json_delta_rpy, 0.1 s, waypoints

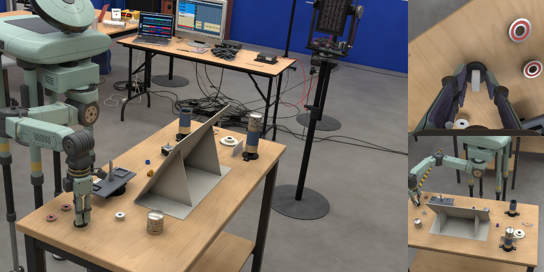R 660 -364 894, 0 0 -100, -95 31 0, 31. Base. Camera 1653 -1153 1752, -52 74 -41, 79 60 8

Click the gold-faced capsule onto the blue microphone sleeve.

{"arm": {"position": {"x": 0.1, "y": 0.1, "z": 0.1}, "rotation": {"roll": 0.0, "pitch": 0.0, "yaw": 0.1}, "grip": 0.00}, "base": {"forward": -0.2, "left": 0.1, "turn_left": 0.0}}
